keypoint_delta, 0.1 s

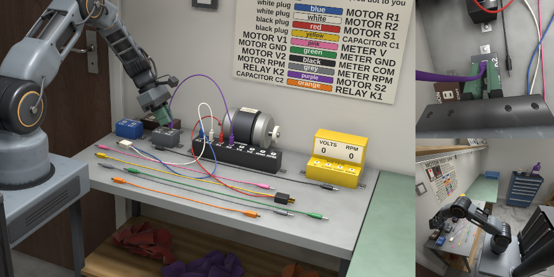R -106 609 1487, 49 85 -21, -41 1 -91, 11. Base. Camera 1492, 1 41 91, 100 -3 0

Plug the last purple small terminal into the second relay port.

R500504500496500490504500510 B500500500
